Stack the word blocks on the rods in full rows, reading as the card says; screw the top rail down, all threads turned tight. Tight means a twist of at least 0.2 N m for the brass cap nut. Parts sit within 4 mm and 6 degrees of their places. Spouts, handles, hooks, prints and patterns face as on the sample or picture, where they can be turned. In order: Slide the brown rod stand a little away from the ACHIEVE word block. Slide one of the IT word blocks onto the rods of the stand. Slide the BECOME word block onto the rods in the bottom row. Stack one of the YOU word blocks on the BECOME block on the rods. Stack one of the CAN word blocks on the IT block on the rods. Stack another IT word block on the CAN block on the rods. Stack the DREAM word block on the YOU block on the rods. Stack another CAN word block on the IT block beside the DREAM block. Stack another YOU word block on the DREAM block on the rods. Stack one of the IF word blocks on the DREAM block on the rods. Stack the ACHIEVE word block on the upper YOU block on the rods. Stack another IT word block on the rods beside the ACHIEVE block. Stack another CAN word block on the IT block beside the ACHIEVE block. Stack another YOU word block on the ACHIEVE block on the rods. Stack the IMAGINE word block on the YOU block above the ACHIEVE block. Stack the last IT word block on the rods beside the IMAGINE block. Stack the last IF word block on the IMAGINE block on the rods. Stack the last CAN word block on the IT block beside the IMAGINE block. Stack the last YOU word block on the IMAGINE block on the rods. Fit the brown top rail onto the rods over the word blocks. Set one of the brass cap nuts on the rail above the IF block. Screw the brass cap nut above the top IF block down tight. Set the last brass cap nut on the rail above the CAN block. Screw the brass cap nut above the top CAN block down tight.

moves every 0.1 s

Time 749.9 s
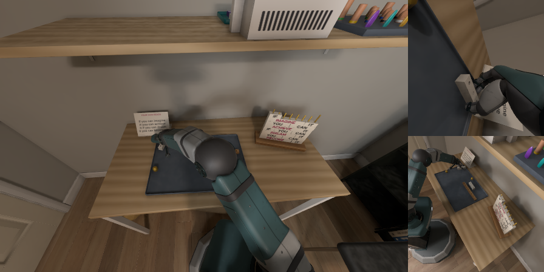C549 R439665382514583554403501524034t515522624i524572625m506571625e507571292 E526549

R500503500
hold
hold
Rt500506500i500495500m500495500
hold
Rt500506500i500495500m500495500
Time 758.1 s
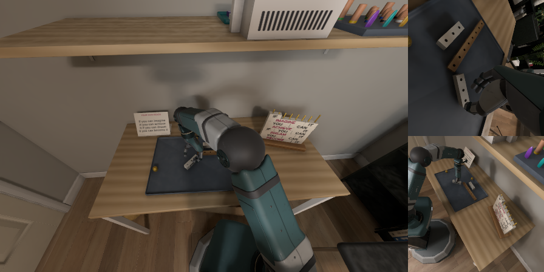C549 R483653345457587475590539478034t515522624i524571625m507572625e520561291 E526549

R502499502508464521500
R501499502509463519500
R500499502511462516500
R499499502512461514500
R499500502513461512500
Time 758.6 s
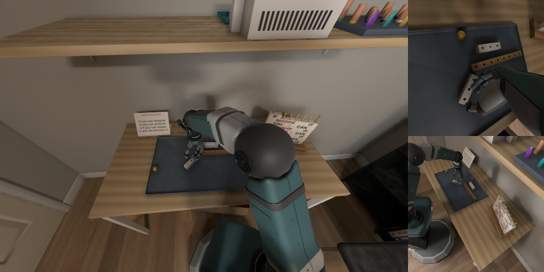C549 R483653346454579460570560538034t515522624i524571625m507572625e527552284 E526549

R499500502514461509500
R499500501515461507500
R499500501516461505500
R498500500517461503500
R498501499518462501500
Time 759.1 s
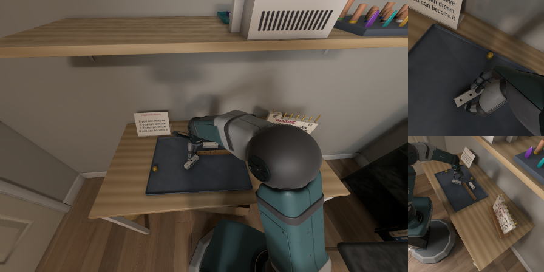C549 R483653346478588458511545588034t515522624i524571625m507572625e530547278 E526549

R498501499519462499500
R498502498520463498500
R498503497521463496500
R498503497522464494500
R498504497522466493500
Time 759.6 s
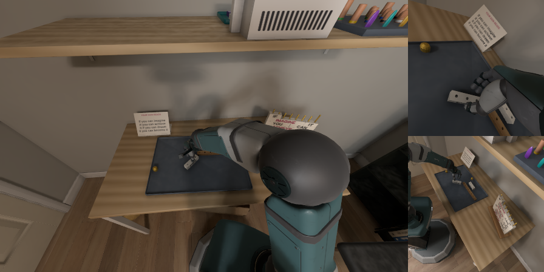C549 R484655347505599488452513587034t515522624i524571625m507572625e532543272 E526549

R498505496521469492500
R499505496518475493500
R499504497513483494500
R499503498507490497500
R500502499503496498500
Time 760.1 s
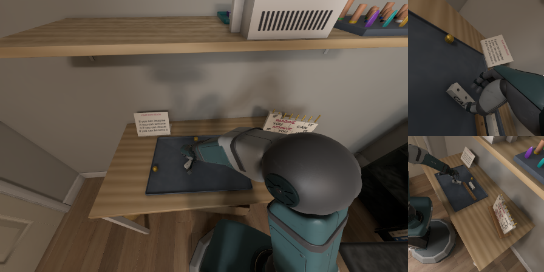C549 R483657346514598516426500567034t515522624i524571625m507572625e532542269 E526549

R500500500
hold
hold
R501506499501498499500
R501513499502497498500
R501516500
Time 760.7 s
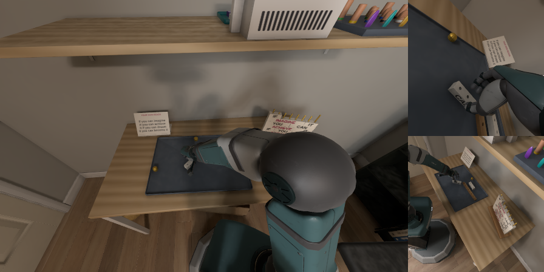C549 R484659346516597518424500565034t515522624i524571625m507572625e532543270 E526549

R501515500501499500500
R501512500
R500508499
R500504500
hold
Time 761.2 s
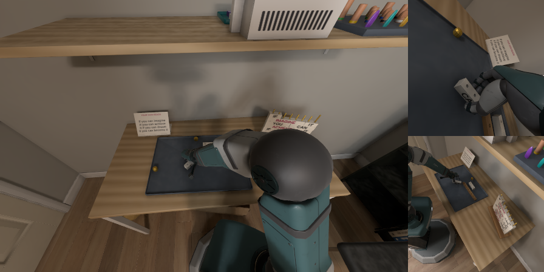C549 R484665346516597519424500565034t515522624i524571625m507572625e530545273 E526549

hold
hold
Rt500505500i500495500m500495500
hold
Rt500505500i500495500m500495500
Rt500504500i500495500m500495500
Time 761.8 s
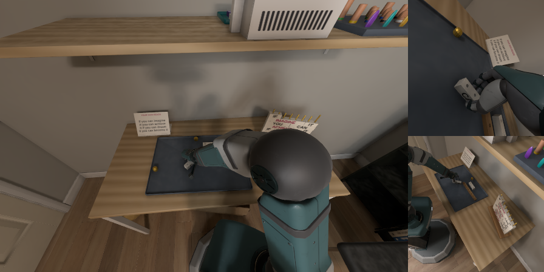C549 R484665346516597519424500565024t515527624i524566625m507566625e530545273 E526549

Rt500504500i500495500m500495500
Rt500499500i499495500m500495500
Rt500503499i499499499m500499499
Rt500508498i499499499m500498499
Rt501513497i499498499m499498498
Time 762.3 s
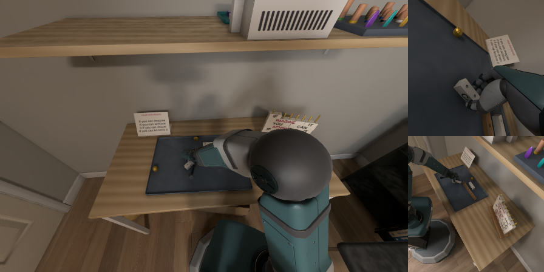C549 R484665346516597519424500565021t515528624i524564625m507564625e530545273 E526549

Ri500496499m499496498
Ri500494499m499495498
hold
hold
R500491500
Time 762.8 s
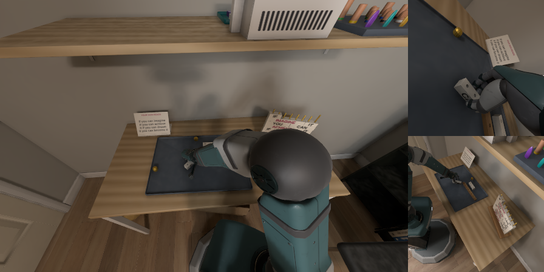C549 R484665346516597519424500565020t515529624i524564626m506564625e530545273 E526549

R502481500
R510476504500502500500
R520475509500505500500
R531475515500507500500
R540473518500509500500
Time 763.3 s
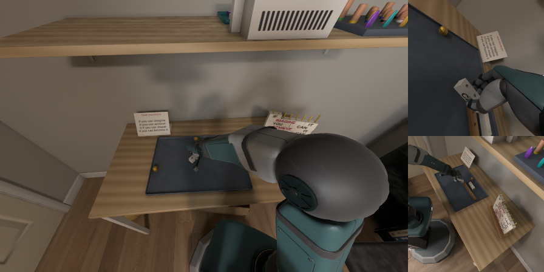C549 R493652350517597518429500570020t515529624i524564626m506564625e536541267 E526549

R545473520500511500500
R547473520500511500500
R548473520500511499500
R548473520500511499500
R549474519500511499500
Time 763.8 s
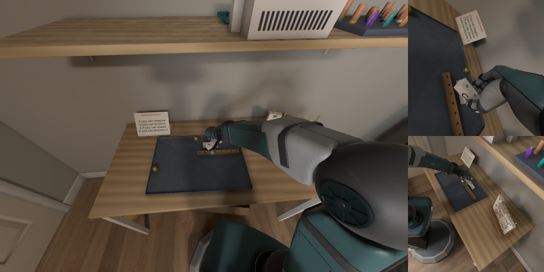C549 R514640359520597514443500582020t515529624i524564626m506564625e545537261 E526549

R549474518501511499500
R550473517501511499500
R550474516500511499500
R550474516500510499500
R550474515500510499500
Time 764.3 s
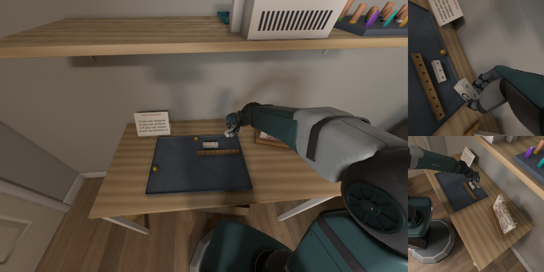C549 R541625368523597510461500592020t515529624i524564626m506564625e550536258 E526549

R551474514501510499500
R551475513501510500500
R551475512500510500500
R552475511500510499500
R552474511500510499500
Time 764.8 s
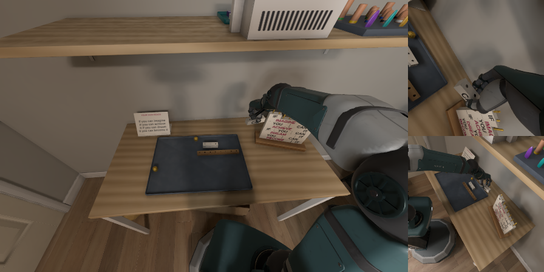C549 R567611374525597506478500598020t515529624i524564626m506564625e554536259 E526549

R551474510500510499500
R548477509501509499500
R547480507501508499500
R548486506500508499500
R552491506500509499500
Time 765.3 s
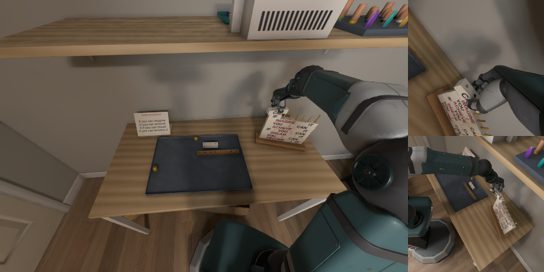C549 R588602378526597503492499600020t515529624i524564626m506564625e559538263 E526549

R555495506500509500500
R557495505500510499500
R557495504501509499500
R558494503501509499500
R556495501500509499500t500510498i498494498m501496499
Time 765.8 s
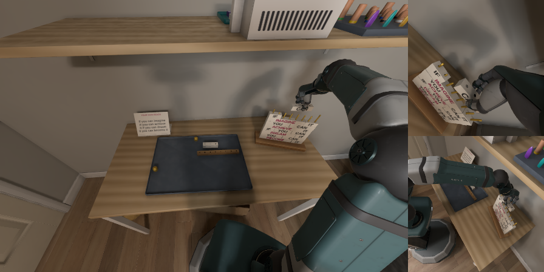C549 R620598381526596498511499599020t515529624i524564626m506564625e568542272 E526549

R553496501500508499500
R545502500500506499500
R535509499500505499500
R521514499
R510514499
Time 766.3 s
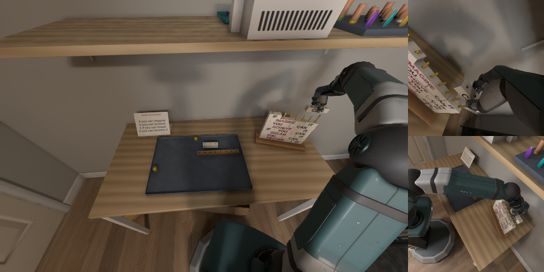C549 R637602381526596495519500598020t514529625i523563625m507564625e576548278 E526549

R504509499
R501505499501501500500
hold
R500500500500500500500
hold
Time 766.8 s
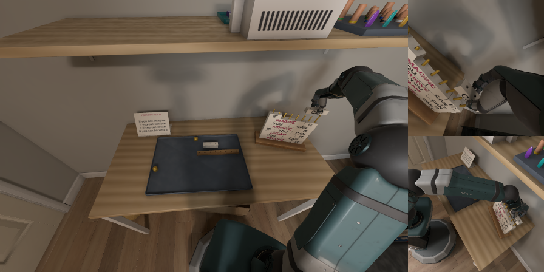C549 R638604380526596496520499598020t514529625i523563625m507564625e576548278 E526549

hold
hold
R500501500500501501500
R501502500501502502500
R501503500501503502500
R501502500501503502500
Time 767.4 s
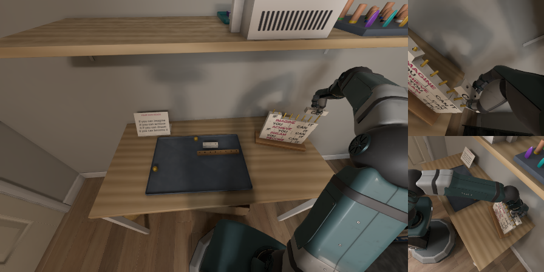C549 R638605380524597496523499597020t514529625i523563625m507564625e577548278 E526549

R500503500
R500504500
R500505500
R500504500
hold
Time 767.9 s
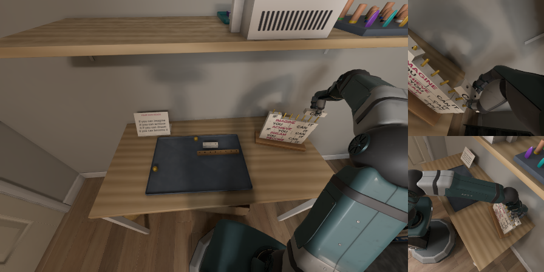C549 R638607381523597496524499597020t514529625i523563625m507564625e577548278 E526549

hold
R500500500
Rt502510497i500495499m499495498
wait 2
R500504500
R499509499
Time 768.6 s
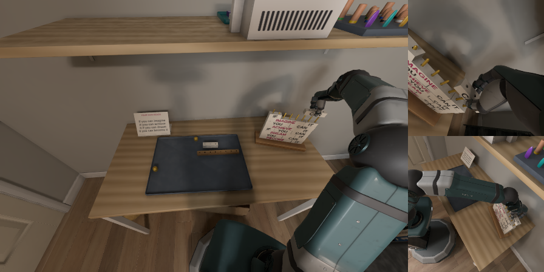C549 R638607381523597496524498597020t515529624i524564626m506564625e577548278 E526549

R499511499
R499510500
R500506500
hold
hold
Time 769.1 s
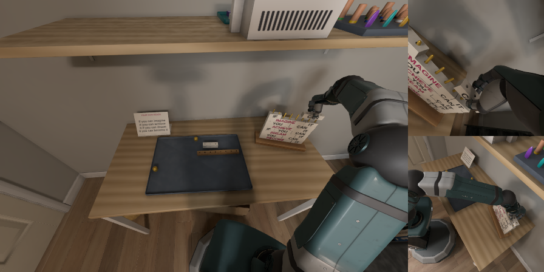C549 R638611380523597496524498597020t515529624i524564626m506564625e577548278 E526549

hold
R500505500
R501511500
R501514500
R501513500
